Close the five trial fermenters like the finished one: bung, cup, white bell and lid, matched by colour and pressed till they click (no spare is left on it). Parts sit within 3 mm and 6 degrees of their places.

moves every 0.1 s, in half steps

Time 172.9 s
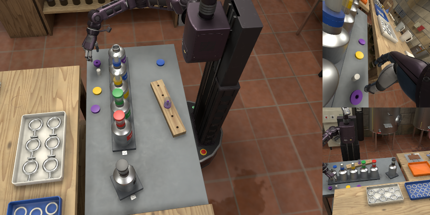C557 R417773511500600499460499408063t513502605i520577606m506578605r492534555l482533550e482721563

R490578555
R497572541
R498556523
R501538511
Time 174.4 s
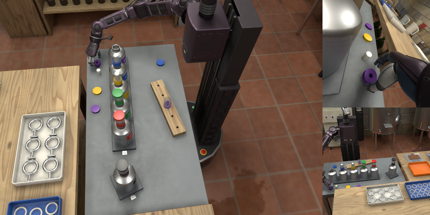C557 R415798521500600499460500408055t513505605i520573606m505573605r492534555l482533550e483732556

R502520499t500504500i500496500m500495500
Rt499504500i500496500m500495500
Rt499504500i500496500m500495500
Rt500504500i500496500m500495500
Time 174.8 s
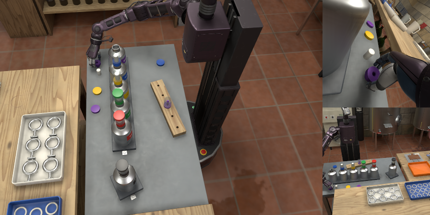C557 R415800521500600500460500408046t512509605i520569606m505567605r492534555l482533550e482733554

Rt500504500i500495500m500495500
Rt500504500i500495500m500495500
Rt500504500i500494500m500495500
Rt500499500i500494500m500499500
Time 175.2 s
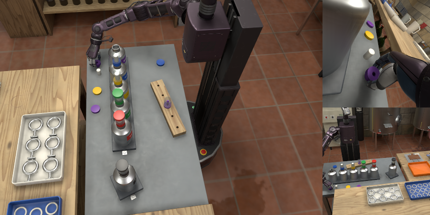C557 R415800521500600500460500408038t513512605i520563606m505562606r492534555l482533550e482733554

Ri500494500
Rt500506499i500498499m500497499
Rt501514498i499497499m500494498r500500498l501500498
R504486498t501510499i499499499m500496499e499486512
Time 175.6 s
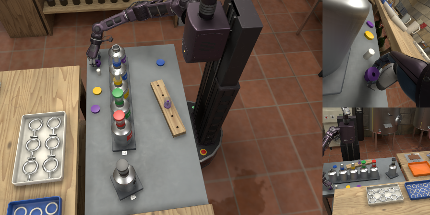C557 R415800521500600500460500408036t512512604i520561605m505561605r492534555l482533549e482733554

R503460497t501509499i499497499m500496499r500500497e501476526
R503430497t501510499i500495499m500495499l500500498e505464540
R508404494t500511498m500494498r500500498
R515390491502498499500t500512498r500500498l500500498
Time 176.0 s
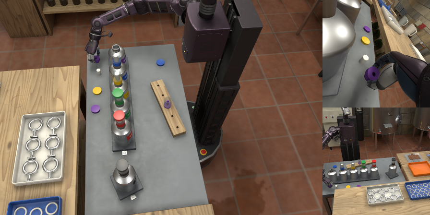C557 R415788521500600500460500408035t513513604i520561605m506561605r492534552l482533547e483726561

R525386488500496500500t500513498i499494499m499493498r500500498l501501498
R539390489500490500500t501514498i499493499r500500498
R552396489500480500500t501515498m500492498r500500498l500500498
R568406490500472500500r499500498l500500498
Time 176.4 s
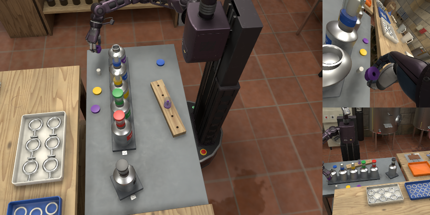C557 R422765519499600501467500406034t513514604i520561605m505561605r492534550l483534545e487717571

R583420493499468498500r499501498
R591440496499468498500e535468541
R590460498499472498500
R576480498499478498500
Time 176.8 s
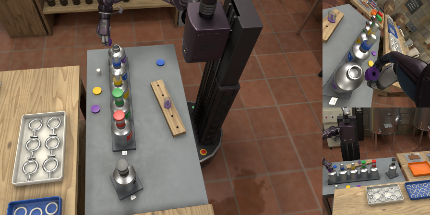C557 R439752518499600501487500401034t513514605i520561605m506561605r491534548l482534543e494710580

R554498497499484498500
R532508498
R513506499
hold
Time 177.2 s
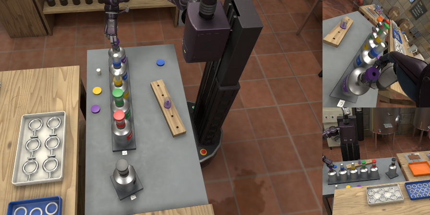C557 R447753519500600500494500400034t513514605i520560605m506561605r491534548l482534543e497710583

hold
hold
hold
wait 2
R501514497
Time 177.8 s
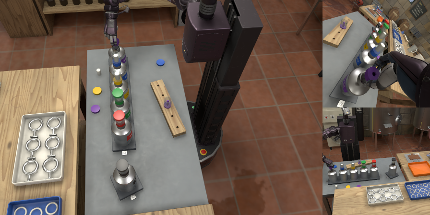C557 R447753518500600500494500400034t513514605i520560605m506561605r491534548l482534543e497710583

R500528496
R500534496
R501534497
R502524499
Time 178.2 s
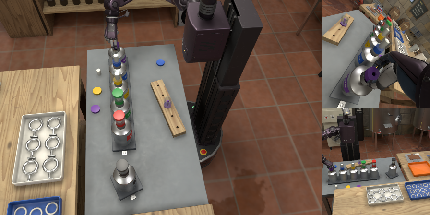C557 R447760518500600500494500400034t513513605i520561605m506561605r491534548l482534543e497712582

R502514499
R501506497
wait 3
Rt500508499i499497499m500496499
Rt500501500i500499500m500499500
Rt500498500i500502500m500502500
Rt500496500i500504500m500504500
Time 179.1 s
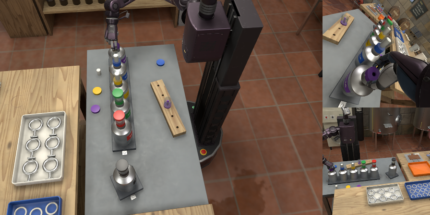C557 R447761518500600500494500400038t513511605i520562605m506562606r491534548l482534543e497713582

Rt500493500i500510500m500510500r500500502l500500501
Rr500499503l500499504
Rt500499500i500505500m500505500l500499503
Rr500500505
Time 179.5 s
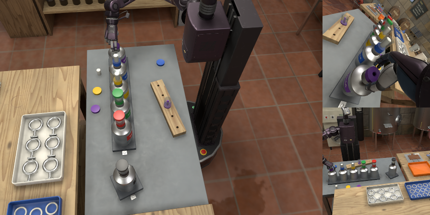C557 R447761518500600500494500400053t513506605i520571605m506571606r492534551l482533546e497713582

R502488499r500500504l500500501
R502468499l500500501
R499466483t500501500r500500502l500500501
R499482454l500500501
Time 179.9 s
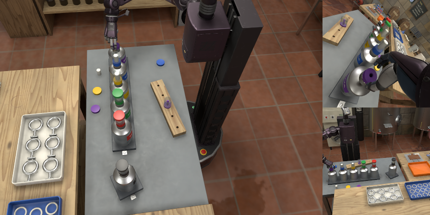C557 R447757517500600500494500400051t513507605i520571605m506571606r492534555l482533547e497712582

R498508448l501500501
R498526468l501500501
R499532489l500500501
R502528499l500500502
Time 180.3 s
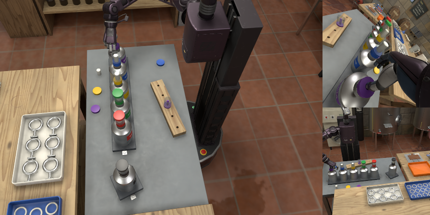C557 R446760510500600500494500400050t513508605i520571605m506571606r492534555l482533548e493714578

R503526501
hold
hold
hold
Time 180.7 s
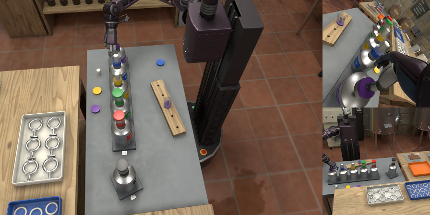C557 R446760510499600502494501400050t512508604i520571605m506571606r492534555l482533550e493715578

R499528503
R501532502e503504501
Rt501501501
R499530503
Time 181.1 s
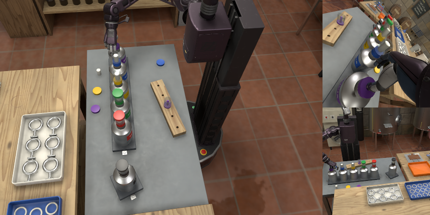C557 R447761510499600502494502400050t512508604i520571605m506571606r492534555l482533550e493714578

Rt502501501
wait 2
R499498503t502489501i500510500m500510500
R506470504495498498500t502487501
R535462510495492498500t502484499
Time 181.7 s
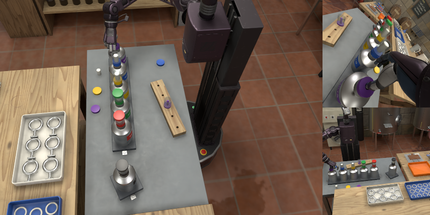C557 R446758510500600502494502400060t513506606i520578606m506578606r492534555l482533550e493713579

R574470521497484499500t502485498
R600494526498478501500t499498499
R610516528498474501500t499503500
R607530527499472498500
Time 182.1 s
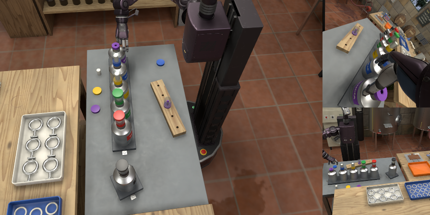C557 R464756516499600500508501400073t513495605i520581606m506581606r492534555l482533550e504709587

R606540528499468498500t499503500
R603548527499466498500
R600554526499466498500
R598560525501466497500
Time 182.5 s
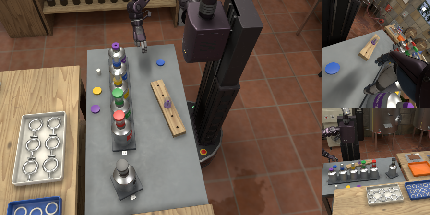C557 R485766522500600500531500405070t513498605i520581606m506581606r492534555l482533550e516706593

R593566525502468499500
R585574522500470500500
R575578520500472500500
R560580516500476500500
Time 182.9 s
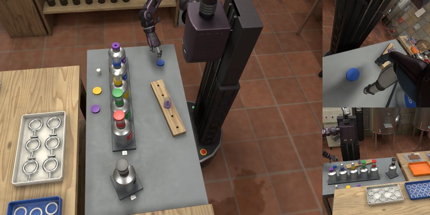C557 R503781527499600500551500414070t513498605i520581606m506581606r492534555l482533550e521707595

R544576510500480500500
R525560506502486499500
R512542501502492499500
R504522498
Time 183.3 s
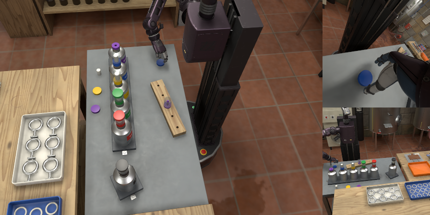C557 R509793529500600500559500420070t513498605i520581606m506581606r492534555l482533550e520713593

hold
hold
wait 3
R499500498
R497500499
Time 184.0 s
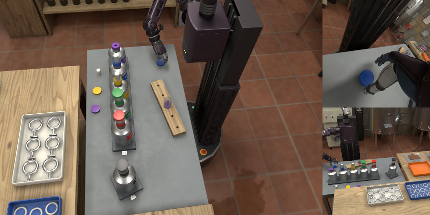C557 R509795529500600500560500420070t513498605i520581606m506581606r492534555l482533550e520713593

hold
hold
hold
R500524496t500504500i500496500m500495500e488512492
R499548494
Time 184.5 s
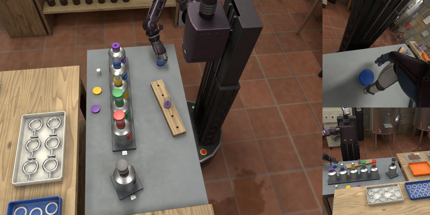C557 R509796529500600500560500420068t513499605i520580606m506580606r492534555l482533550e519714592

R498550496t500504500i500496500
R499538498t500504500i500496500m500495500
R501522497t500504500i500496500m500495500
Rt500504500i500496500m500495500
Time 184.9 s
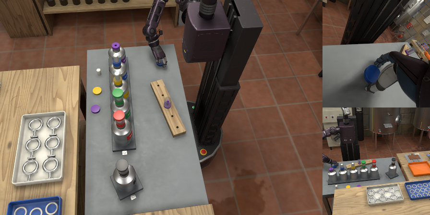C557 R509804529500600500560500420057t513504605i520574605m506573606r492534555l482533550e517719590

Rt500504500i500496500m500495500
Rt500504500i500495500m500495500
Rt500504500i500495500m500495500
Rt500504500i500495500m500495500
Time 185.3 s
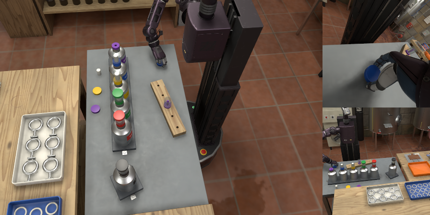C557 R509805529500600500560500420047t513509605i520569605m506568606r492534555l482533550e517719590

Rt500504500i500495500m500497500
Rt500499500i500495500m500500499
Rt500504500i500498500m500497499
Rt501513498i499495499m499493498r500500498l500500498
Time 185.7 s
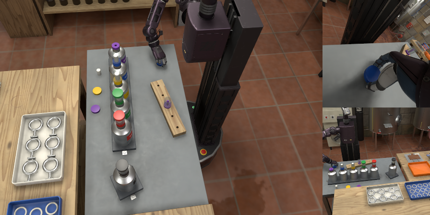C557 R509805529500600500560500420045t513508605i520565606m506566605r492534555l482533550e517719590

Rt501522497i499492499m499490498l501500498
R499486498t501523496i499491498m500490497r500500497
R497460497500502500500t501523496i499488498m500488497l501501498
R490430493500506500500r500500498
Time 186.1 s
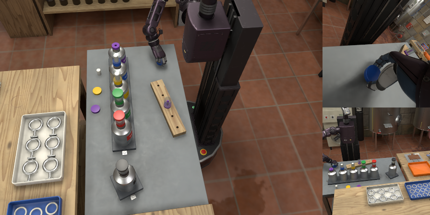C557 R508801529500600500559500419042t513510604i520565605m505565605r492534553l483533548e517717591

R483406486500510500500r500500498l500500498
R470396479500514500500r500500498l500500498
R460394470499516498500
R451398465499518498500r500500498l500500498
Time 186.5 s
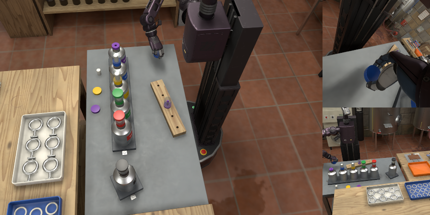C557 R503781525500600500552500414042t513510605i520565605m505564605r492534550l482533545e519708594

R444404460500520500500
R438410456500520500500
R433414450500520500500r500501498l500501499
R427420448500520500500
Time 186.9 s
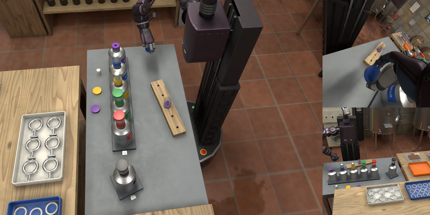C557 R491762517500600500540500408042t513510605i520565605m505564605r492534549l482533544e513708592

R424424445500520500500e432504468
R419430445500520500500
R418438441500520500500
R414444438500520500500
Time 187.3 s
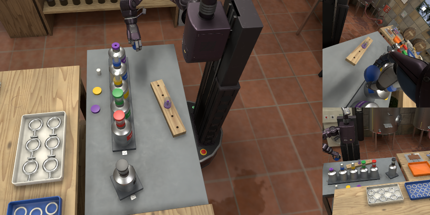C557 R475747505500600500526500403042t513510605i520565605m505564605r492534548l482534543e498709584

R412452437500518500500
R414464438500516500500e430490440
R423478443499512503500e442478445
R440492455499510503500
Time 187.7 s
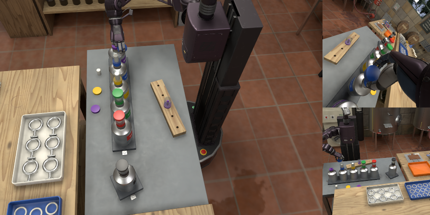C557 R457740493501600500515500401042t513510605i520565605m505564605r492534548l482534543e484707571

R457506469
R476512482501504502500
hold
hold
